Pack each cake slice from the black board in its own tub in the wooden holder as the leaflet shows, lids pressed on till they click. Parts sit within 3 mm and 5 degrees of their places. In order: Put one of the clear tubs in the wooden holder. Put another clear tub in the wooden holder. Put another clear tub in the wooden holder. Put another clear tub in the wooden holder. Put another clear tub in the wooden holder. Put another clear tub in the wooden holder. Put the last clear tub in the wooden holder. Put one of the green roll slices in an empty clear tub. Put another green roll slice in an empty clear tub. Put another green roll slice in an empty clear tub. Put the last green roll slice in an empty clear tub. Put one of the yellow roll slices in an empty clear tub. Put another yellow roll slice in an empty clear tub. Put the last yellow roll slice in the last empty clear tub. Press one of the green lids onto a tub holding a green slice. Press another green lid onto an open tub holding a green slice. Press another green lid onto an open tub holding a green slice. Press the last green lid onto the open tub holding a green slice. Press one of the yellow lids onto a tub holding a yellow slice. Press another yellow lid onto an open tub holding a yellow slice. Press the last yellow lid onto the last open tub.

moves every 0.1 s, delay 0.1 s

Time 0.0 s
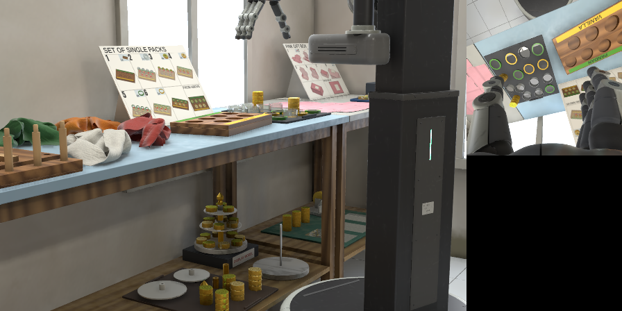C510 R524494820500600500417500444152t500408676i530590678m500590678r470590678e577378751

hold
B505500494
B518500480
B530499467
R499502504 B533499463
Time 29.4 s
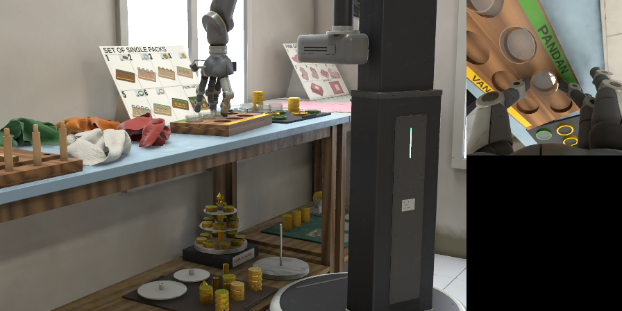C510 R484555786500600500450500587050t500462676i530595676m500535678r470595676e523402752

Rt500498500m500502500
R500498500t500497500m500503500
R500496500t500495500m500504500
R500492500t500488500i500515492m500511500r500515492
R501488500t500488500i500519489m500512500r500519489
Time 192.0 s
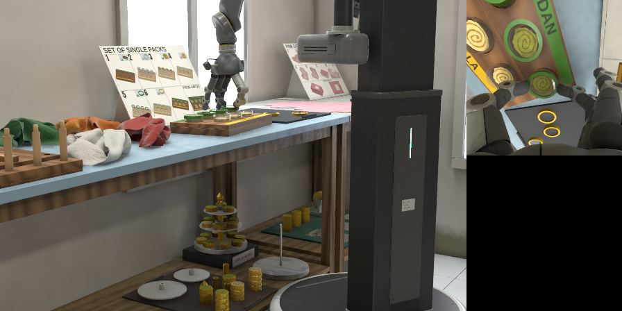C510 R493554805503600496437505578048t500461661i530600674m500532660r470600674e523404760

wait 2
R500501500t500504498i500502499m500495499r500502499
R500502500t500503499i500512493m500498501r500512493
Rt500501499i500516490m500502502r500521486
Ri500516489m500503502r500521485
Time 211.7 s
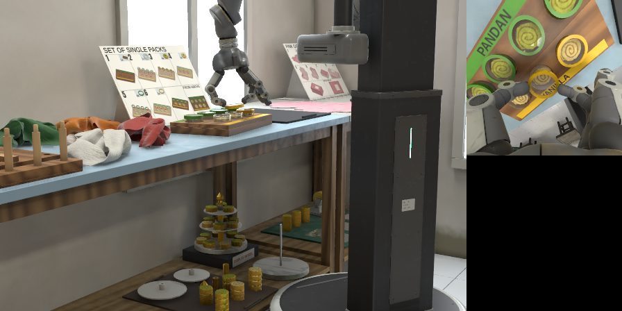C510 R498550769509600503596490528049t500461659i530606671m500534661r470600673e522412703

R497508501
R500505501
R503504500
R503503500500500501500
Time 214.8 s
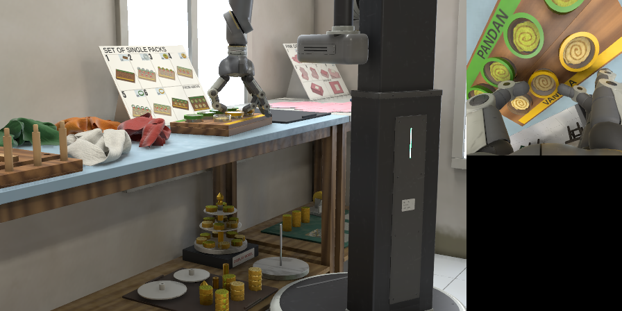C510 R498555769496600499597504524051t500460660i530606672m500535662r470601673e522408712

hold
R500498500t500497507i500505497m500509513r500506497
R500496500t500491514i500511492m500513517r500514492
R500492500i500509493m500510513r500516490
R501488500t500495507i500508494m500502503r500515489
R501483501i500510492m500498499r500511491
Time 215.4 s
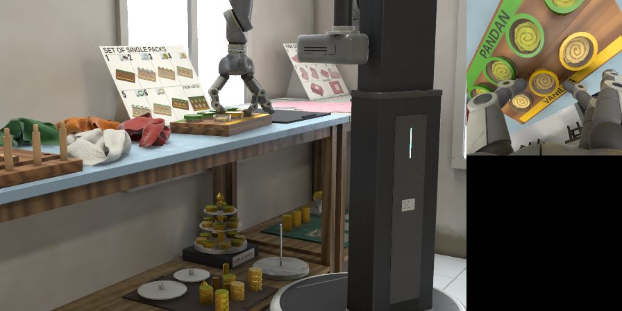C510 R498552769496600499597504524072t500452673i530615665m500548678r470615665e525406711

R501480502
R503479509i500505495r500504497
R506481518r500502498
R511488532i500503497r500501499e498495518
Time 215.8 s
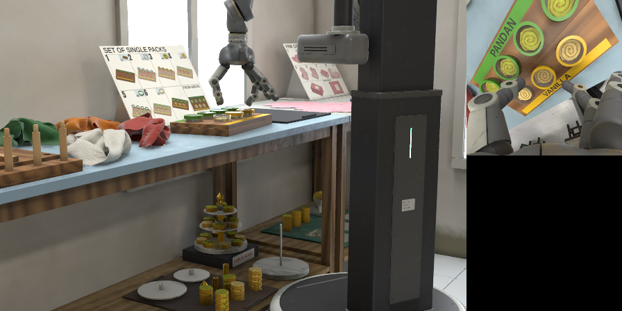C510 R499544771495600499597505524071t500451675i530622660m500546677r470624657e530400713

R515494543t500501500i500503497e490500528
R517498548i500503497e487502534
R518500549i500503497
R518501549i500503497
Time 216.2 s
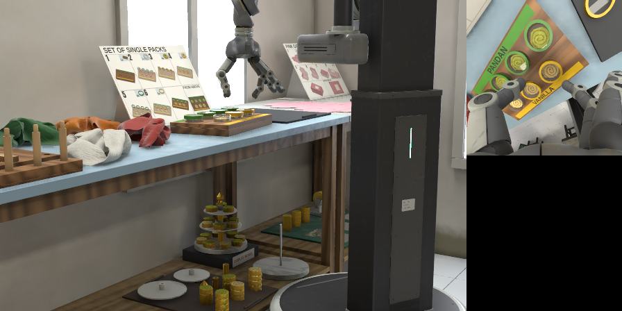C510 R505541790496600499597505524070t500452674i530619662m500546677r470624657e525400727

R517502549i500503497
R517505548i500506495
R517509547
R516513546i500508493
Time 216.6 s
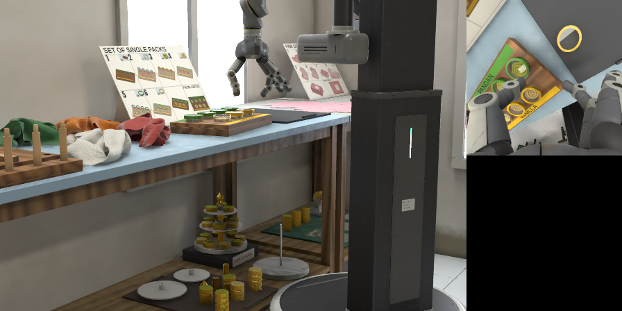C510 R513543812496600499597504524070t500452675i530620661m500546677r470624657e520405746

R515518542i500503497
R512523532
R508524521
R503519510
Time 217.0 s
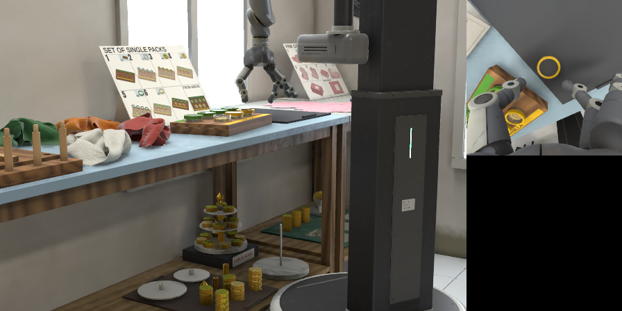C510 R519551828496600498597504524070t500452675i530624657m500546677r470624657e516411759

R500513503
R501507500
hold
hold
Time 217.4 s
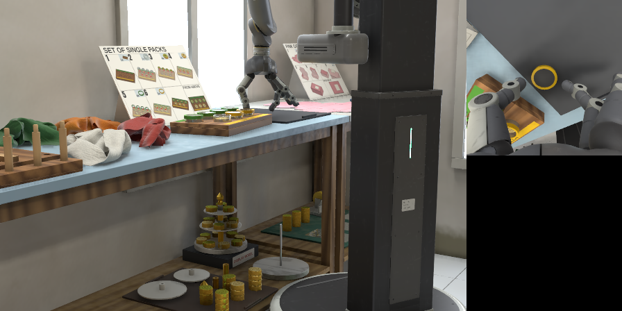C510 R520557830496600499597504524070t500452675i530624657m500546677r470624657e515416764

hold
hold
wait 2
R499508500t500505493m500495493
R499515500e493513504
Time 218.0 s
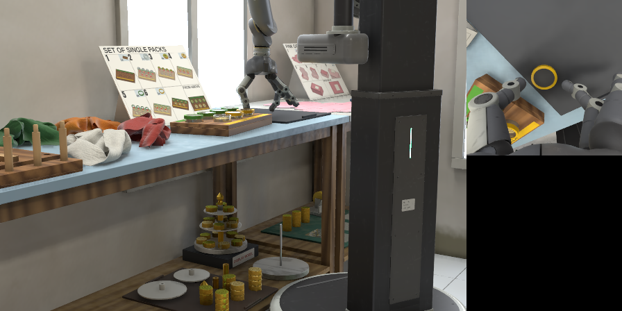C510 R520557830496600499597504524069t500452674i530625657m500545677r470624657e514416765

R500515500t500504493m500496493
R500511500t500504493m500497493
R501508500t500503494m500496492
R501506500m500496493
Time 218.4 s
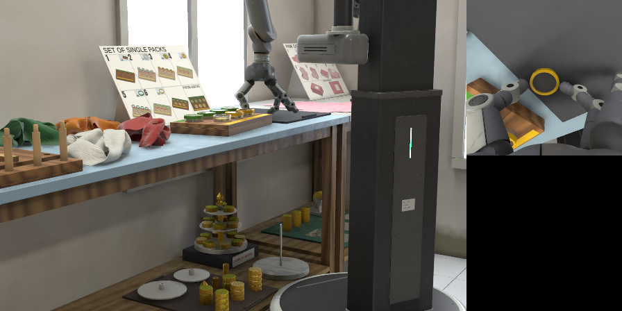C510 R519563830496600499597504524055t500459665i530625657m500538667r470624657e512421766

R500504500t500501497m500496495
R500502500t500501497m500496497
Rt500502496m500500499
Rt500501503i500499501m500499500r500499501
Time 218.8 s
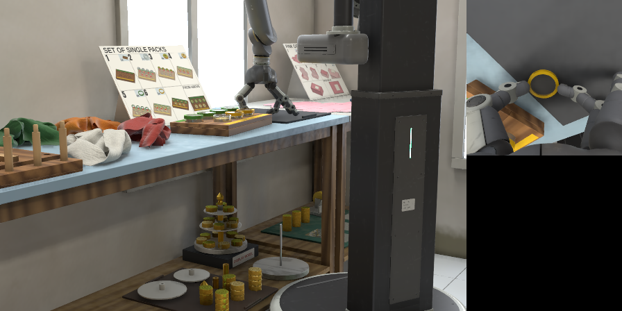C510 R519565830496600499597504524048t500462660i530625657m500533660r470624657e512421767

Rt500502502i500493506m500494498r500495505
Rr500493506
Rt500503499i500492506r500492506
R499499500i500492506r500492506
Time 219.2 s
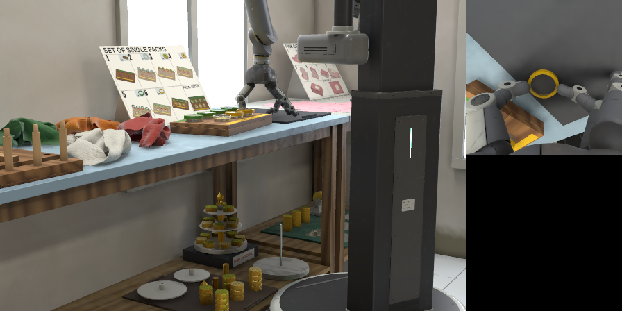C510 R520565830496600499597504524048t500461661i530619662m500533660r470619662e512421767

R499495500i500492506r500492506
R500489500t500504498i500492505r500492505
R499481497500500499500i500492505r500492505
R497474491500500497500i500493504r500493504
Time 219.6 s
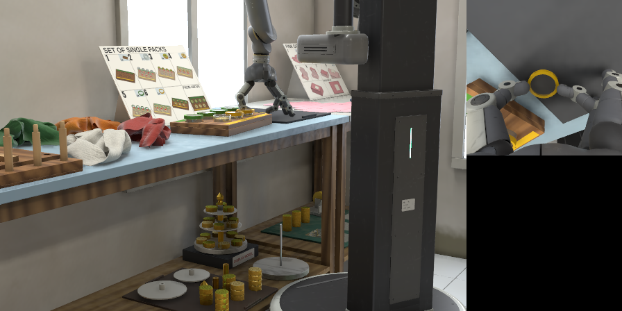C510 R519561830496600499597504524048t500461661i530609669m500533660r470609669e513418764

R492472479500500496500i500493504r500493504
R487474467501500497500
R484480460501500497500
R483487455500500496500
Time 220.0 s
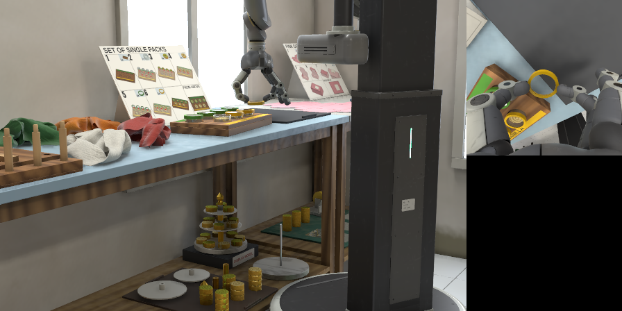C510 R515549819500600501597500524048t500461661i530602673m500533660r470602673e515410746

R482492453500500496500
R482495453500500497500e503500451
R481497453500500497500e504502453
R482499453500500497500
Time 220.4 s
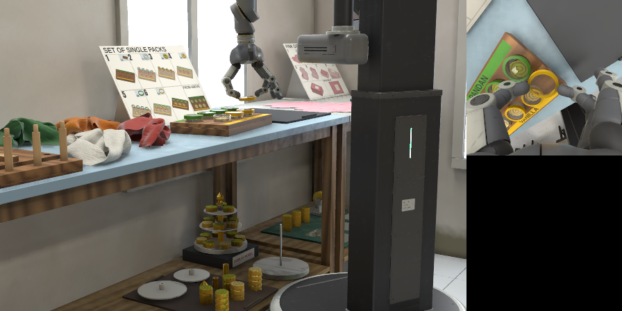C510 R507546798505600501597495524048t500461661i530601673m500533660r470601673e517409724

R482500454501500497500
R482500454500500497500
R481500453
R482501453
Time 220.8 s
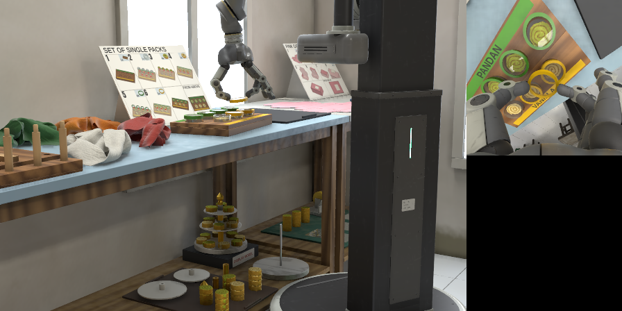C510 R499546777509600502597491523048t500461661i530601673m500533660r470601673e522410707

R483501454500499500500
R483501456e514501476
R486503463e511494491
R489505471499500500500i500499500m500495499r500499501e507491503
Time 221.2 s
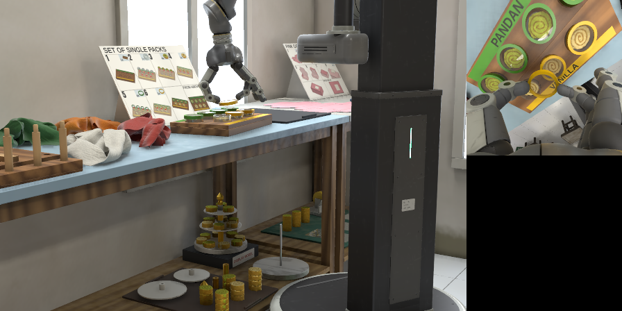C510 R491546757509600503597490524048t500461661i530601673m500533660r470601673e528410696

R493507482e502494507
R496507491e498498506
R499505497e498499504
Re499499502
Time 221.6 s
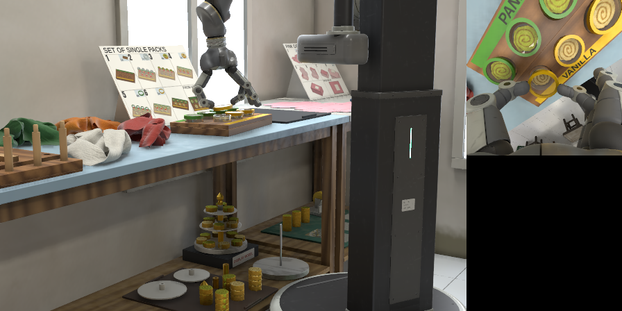C510 R489549750510600503597490524048t500461661i530600673m500534661r470600674e528409698

R500500500
hold
hold
hold
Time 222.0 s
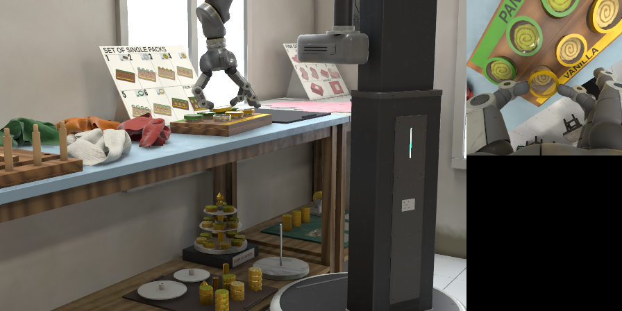C510 R488549750509600502597490524048t500461661i530600673m500534661r470600674e528409698

hold
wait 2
R499504499
R498508499
R499508500
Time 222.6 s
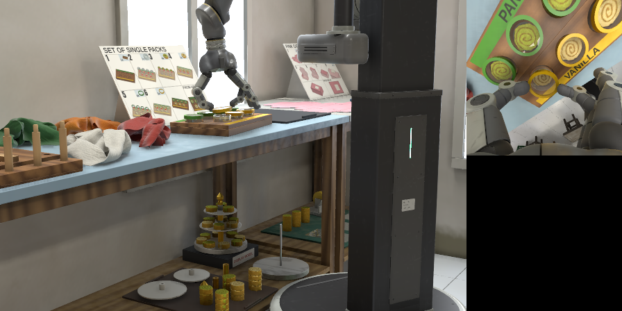C510 R488551750509600502597490524048t500461661i530600673m500534661r470600674e527410698

R500505500
R502503500
R503502500500500501500
R503503500499500504500
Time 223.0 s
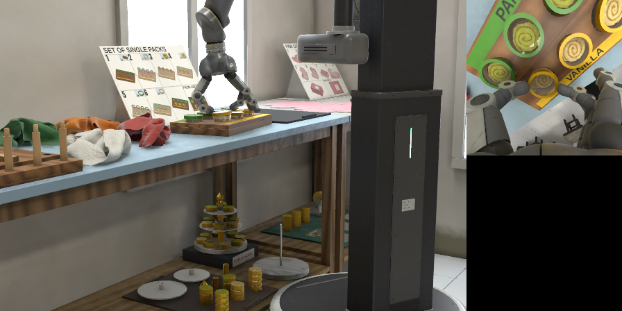C510 R489553750509600502597491524048t500461661i530600673m500534661r470600674e526411699

R502504500498500507500
R501505501498500509500
R501506501498500509500
R501508501
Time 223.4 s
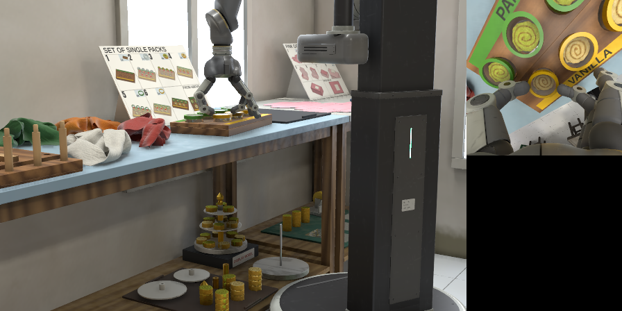C510 R489555750497600499597503524049t500462660i530600673m500534660r470600674e527406705

R501510500
R500513500
R500515500
hold
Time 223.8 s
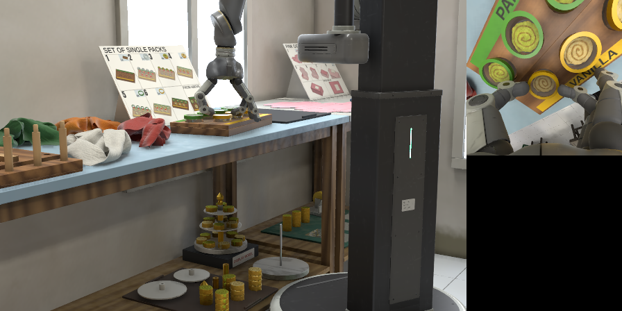C510 R489556750495600499597505524050t500461658i530601673m500534658r470600674e526406706

hold
R501507500
R501501500
R500497500
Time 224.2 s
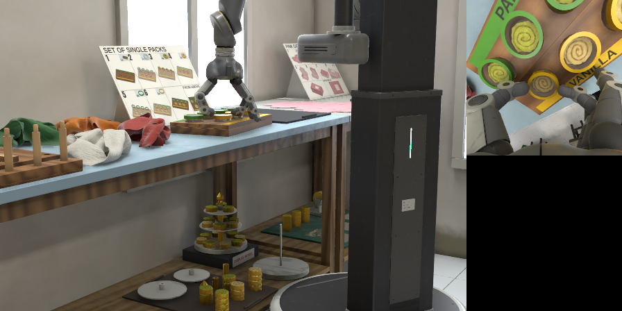C510 R489556750496600499597504524049t500461659i530600673m500534659r470600674e527406706

R500495499
R500495500t500504500m500494498r500500499
hold
R500500500
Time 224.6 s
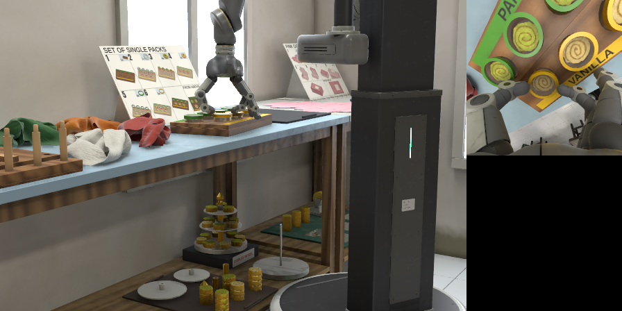C510 R489554750496600499597504524048t500461661i530600673m500533660r470599674e528405706

hold
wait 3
Rt500502499m500497499
R500501500t500500499m500499500
Rt500498503m500502501
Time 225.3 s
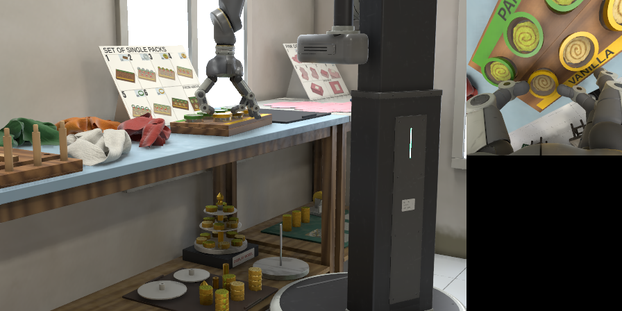C510 R489555750496600499597504524049t500461661i530600673m500533660r470600673e528405706

R500501500t500499502
Ri500502499m500503502r500502499
Rt500501499i500512493m500502502r500512493
Rt500502498i500518489r500518489
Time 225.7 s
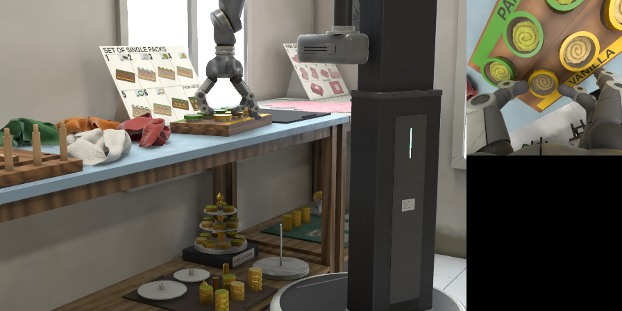C510 R489555750496600499597504524052t500460663i530603672m500536662r470603672e527405706

Ri500518488r500518488
hold
Ri500507494r500507494
Rt500498502i500505496m500504506r500505496
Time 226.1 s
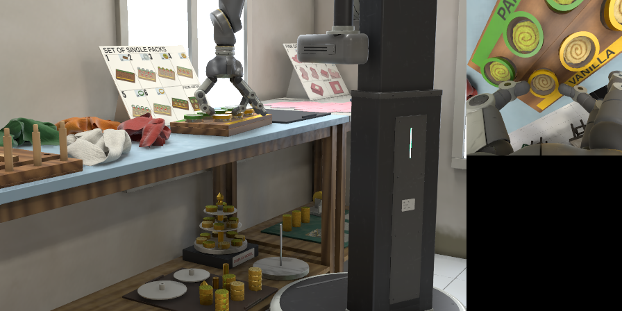C510 R489555750496600499597504524051t500462661i530621660m500536662r470621660e527405706

R501498500t500493511m500509514
R501495500t500492513
R500491500
R500488500
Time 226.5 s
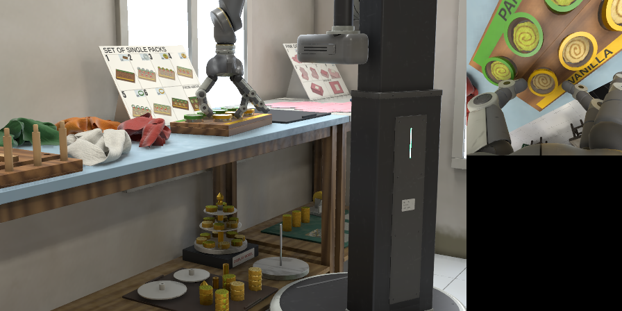C510 R489553750496600499597504524069t500453673i530625657m500546676r470625657e529404706

R500484500
R501481502
R501479509
R502481518t500500499
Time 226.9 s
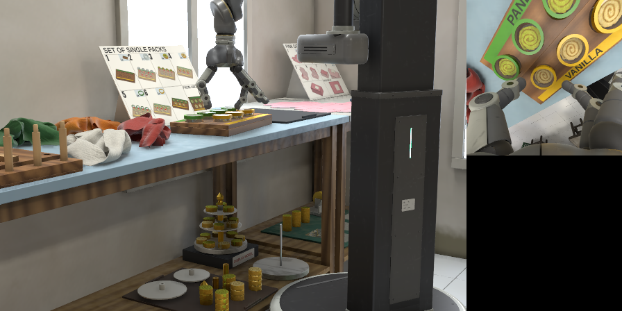C510 R489544752496600499597504524069t500452675i530625657m500545676r470625657e534399706

R503487532
R504494543
R504498548
R505499549
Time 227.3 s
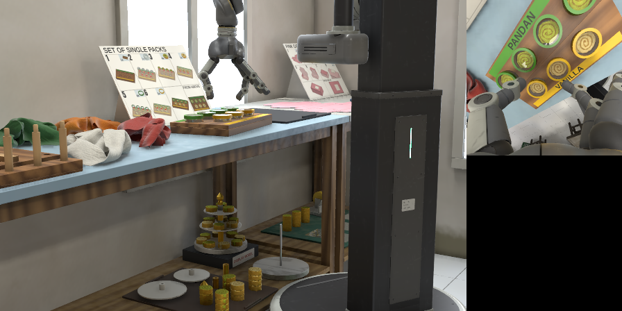C510 R491541769496600499597504524069t500452674i530625657m500545676r470625657e531397716

R505499549
R505500549
R505502548
R505504546
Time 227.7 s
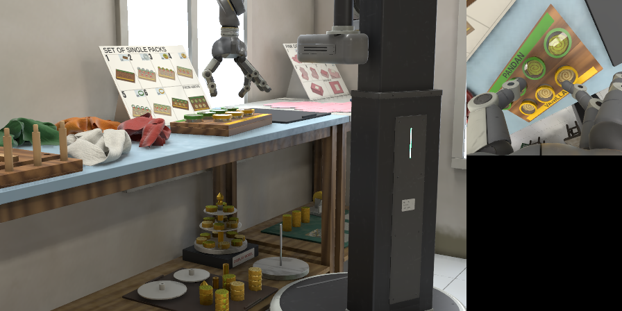C510 R493541791496600499597504524069t500452674i530625657m500545676r470625657e525400730

R504508538
R503512528
R502513517
R501511507e492509505
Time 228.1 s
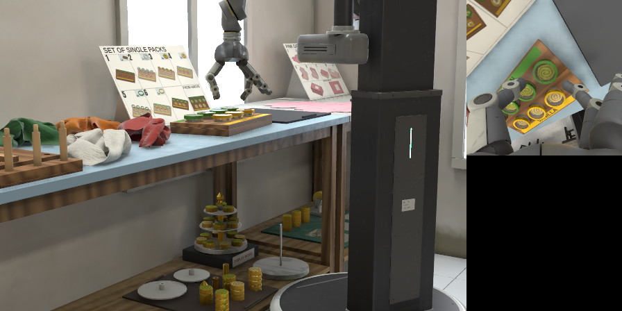C510 R494546804496600498597504524069t500452674i530625657m500545676r470625657e519405741

R500505502
hold
hold
hold
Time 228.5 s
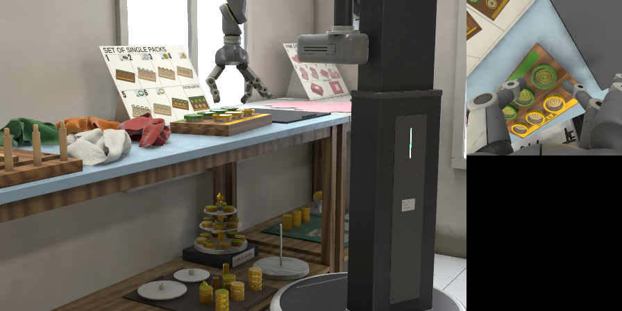C510 R494547804496600499597504524069t500452674i530625657m500545676r470625657e518406741

hold
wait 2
R500508500t500505493m500495493
R499516500
R499516500t500505493m500496493
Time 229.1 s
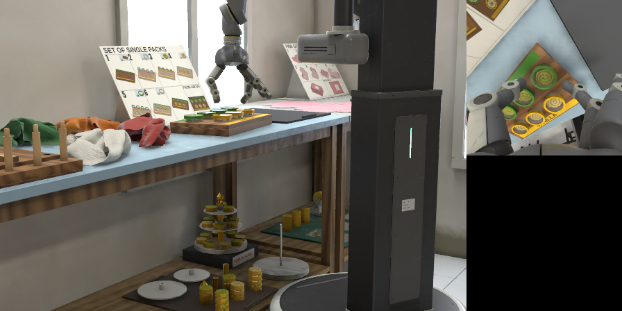C510 R494550804496600499597504524063t500455671i530625657m500542673r470625657e516408742

R499512499t500504493m500496493
R500507499m500496493
R501505500t500502496m500496493
R501504501t500501496m500496495
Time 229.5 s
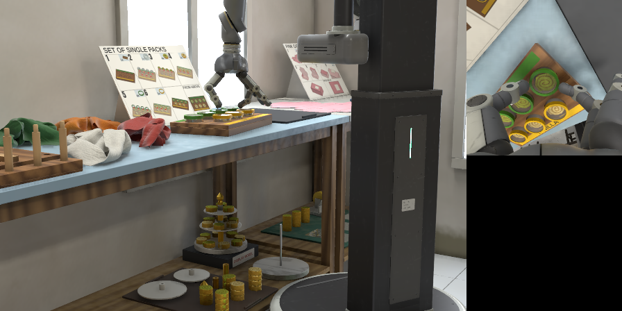C510 R494554804496600499597504524051t500461663i530625657m500536664r470625657e515411743

R500503500t500501497m500496498
Rt500502497m500501500
R500501500t500500504i500499501m500499500r500499501
Rt500501504i500496504m500495498r500496504
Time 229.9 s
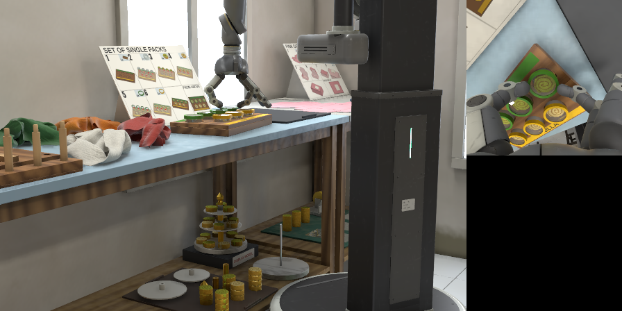C510 R494555804496600499597504524049t500462659i530625657m500535661r470625657e514411743

Ri500492507r500492506
R500501500i500492507m500496499r500492507
R500501500t500502501i500492506r500492506
R500500500i500494505r500492506
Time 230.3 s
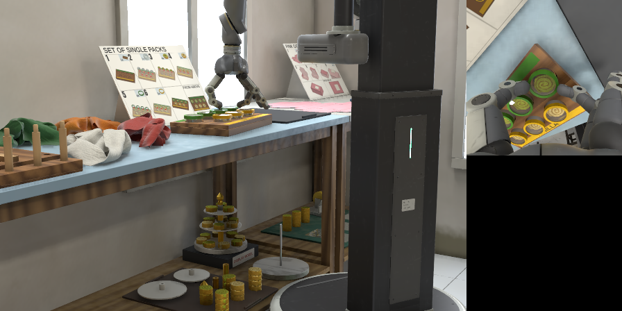C510 R494555804496600499597505524048t500461662i530617664m500533660r470618663e515411744

R501499500500501500500i500496503r500495504
R500499500500504500500t500504498i500495504m500494499
R499499501500506500500t500505496i500497502m500495499r500503498
R499499501500504500500t500505495i500499501
